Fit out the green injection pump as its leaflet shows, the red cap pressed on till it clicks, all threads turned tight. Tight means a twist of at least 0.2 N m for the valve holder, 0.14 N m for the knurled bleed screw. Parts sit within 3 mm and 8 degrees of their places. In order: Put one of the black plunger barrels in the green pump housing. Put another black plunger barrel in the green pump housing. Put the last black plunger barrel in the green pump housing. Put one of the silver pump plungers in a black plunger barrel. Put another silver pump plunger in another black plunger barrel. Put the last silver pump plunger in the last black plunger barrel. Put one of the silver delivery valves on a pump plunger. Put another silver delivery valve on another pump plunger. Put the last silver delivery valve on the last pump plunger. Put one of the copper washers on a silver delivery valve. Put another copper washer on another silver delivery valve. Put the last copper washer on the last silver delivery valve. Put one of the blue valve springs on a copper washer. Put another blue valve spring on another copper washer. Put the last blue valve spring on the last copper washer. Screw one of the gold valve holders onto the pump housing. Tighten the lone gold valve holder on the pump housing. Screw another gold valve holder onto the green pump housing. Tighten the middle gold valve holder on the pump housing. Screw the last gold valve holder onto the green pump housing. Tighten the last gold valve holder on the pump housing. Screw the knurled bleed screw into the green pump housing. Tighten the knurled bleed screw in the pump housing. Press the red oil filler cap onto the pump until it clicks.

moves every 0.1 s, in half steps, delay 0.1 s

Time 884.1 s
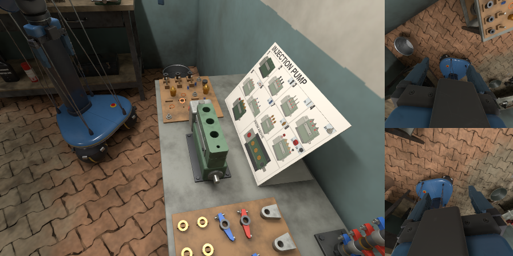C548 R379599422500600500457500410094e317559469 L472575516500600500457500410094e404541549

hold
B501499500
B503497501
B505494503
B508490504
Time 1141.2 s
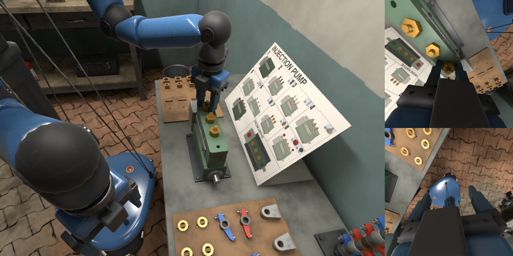C548 R466604281500600500445500417094e402568323 L514605368500600500407500536037e446559408

L500500500500390500500
L500500500500390500500
L500500500500390500500
L500500500500390500500
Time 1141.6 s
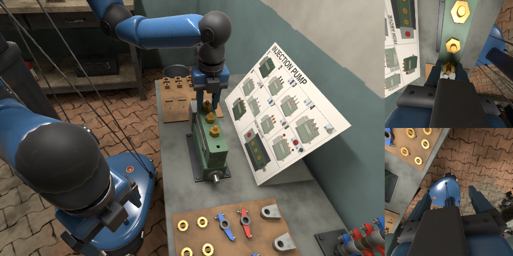C548 R466604281500600500445500417094e402568323 L514605368500600500411500455037e446559408

L500500500500390500500
L500498500500390500500
L498498499500390500500
L498500499498390499500
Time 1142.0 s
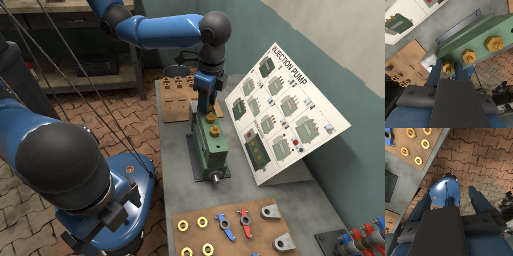C548 R466604281500600500445500417094e402568323 L514605367500600500474500403037e446559408

L499500502498390499500
L499500502500390500500
L500500500499390502500
L500500500500390500500
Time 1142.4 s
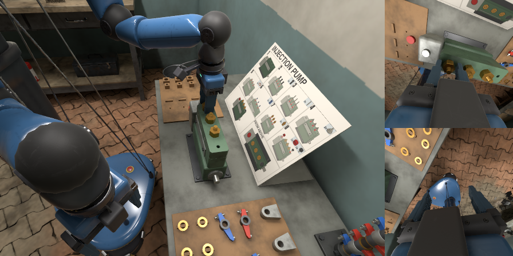C548 R466604281500600500445500417094e402568323 L514605368500600500545500411037e446559408

L500498500500390500500
L500498500500390500500
L500500500500390500500
L500500500500396500500
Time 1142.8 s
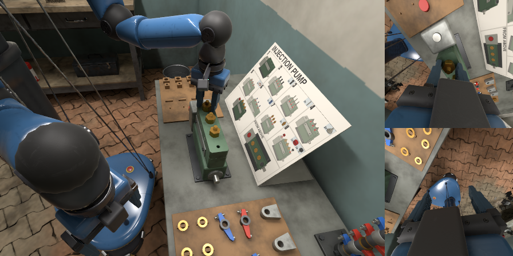C548 R466604281500600500445500417094e402568323 L514605368500600500599500484037e446559408

L500500500500408500500
L500500500500434500500
L500500500500470500500
hold
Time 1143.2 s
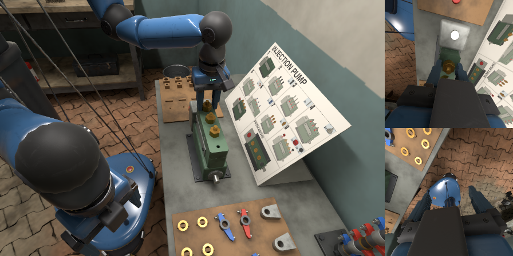C548 R466604281500600500445500417094e402568323 L514605368500600500597500523037e446559408

hold
L498498499500500500482
hold
hold
hold
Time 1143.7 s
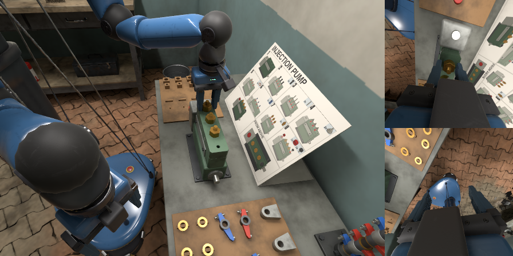C548 R466604281500600500445500417094e402568323 L514605368500600500597500523027e446559408

hold
hold
L500500500500520500500
L500500500500552500500
L500500500500580500500
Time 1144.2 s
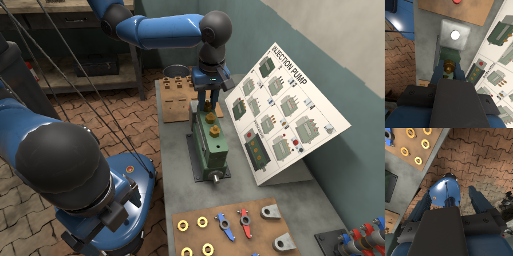C548 R466604281500600500445500417094e402568323 L514605368500600500600500505027e446559408

L500500500500600500500
L500500500500608500500
L500500500500610500500
L500500500500610500500
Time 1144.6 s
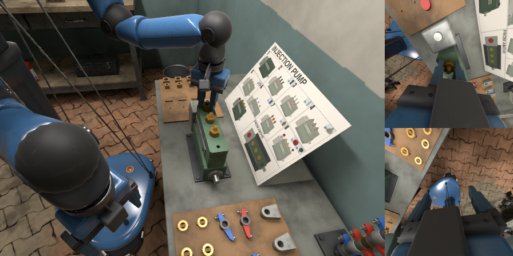C548 R466604281500600500445500417094e402568323 L514605368500600500580500441027e446559408

L500500500500610500500
L500500500500610500500
L500500500500610500500
L500500500500610500500
